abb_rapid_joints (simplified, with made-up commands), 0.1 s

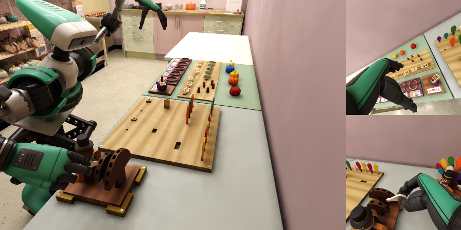R joints 116 115 -68 85 125 -74 3, 409 -597 149, 30 53 -79, 93 -34 13, 1, tips 15 39 124, 24 54 126, 6 56 125, -10 43 56, -22 41 51. L joints 155 47 -82 91 95 -104 45, 520 196 312, 0 0 -100, -100 0 0, 96, tips 15 12 123, 21 -106 124, 4 -106 125, -13 -107 122, -28 -104 102. Torso joints 86. Base. Camera 600 -956 502, 2 86 -52, 100 -1 2
T_ROB_R: MoveAbsJ [115.9,115.1,-68.5,85.1,124.5,-74.3,2.8], v10, fine, tool0;
T_ROB_R: g_MoveTo 1.0;
T_ROB_R: Set_thumb [14.8,39.0,124.3];
T_ROB_R: Set_index [23.9,54.1,125.6];
T_ROB_R: Set_middle [5.9,55.8,125.1];
T_ROB_R: Set_ring [-10.3,42.9,55.8];
T_ROB_R: Set_little [-21.8,41.4,50.9];
T_ROB_L: MoveAbsJ [155.1,47.1,-81.6,91.1,95.3,-103.6,45.0], v10, fine, tool0;
T_ROB_L: g_MoveTo 96.0;
T_ROB_L: Set_thumb [15.1,12.0,123.1];
T_ROB_L: Set_index [21.1,-105.7,124.2];
T_ROB_L: Set_middle [4.0,-106.2,125.3];
T_ROB_L: Set_ring [-12.5,-106.9,121.5];
T_ROB_L: Set_little [-28.1,-104.4,102.2];
Set_torso [85.8];
Set_base [0.0,0.0,0.0];

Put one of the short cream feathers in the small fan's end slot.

T_ROB_R: MoveAbsJ [117.3,117.6,-73.6,85.4,126.7,-72.4,-0.9], v300, fine, tool0;
T_ROB_R: g_MoveTo 0.0;
T_ROB_R: Set_thumb [16.8,55.9,117.6];
T_ROB_R: Set_index [22.2,45.0,122.6];
T_ROB_R: Set_middle [5.5,48.4,121.4];
T_ROB_R: Set_ring [-10.1,42.4,55.8];
T_ROB_R: Set_little [-21.3,41.3,50.8];
T_ROB_L: MoveAbsJ [155.2,47.1,-81.5,91.0,95.3,-103.6,44.9], v10, fine, tool0;
Set_base [0.0,-0.2,0.0];
